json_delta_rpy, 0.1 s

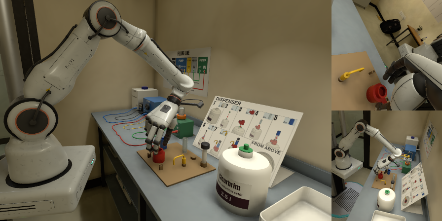R 458 164 840, -16 13 -98, -66 -76 1, 67, tips 21 22 176, 33 111 178, 9 111 178, -14 57 94, -30 55 85. Base. Camera 353 -560 1182, 17 96 -24, 99 -17 2

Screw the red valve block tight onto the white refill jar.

{"arm": {"position": {"x": 0.0, "y": 0.0, "z": -2.4}, "rotation": {"roll": -0.1, "pitch": 0.2, "yaw": 0.4}, "grip": 0.50}}
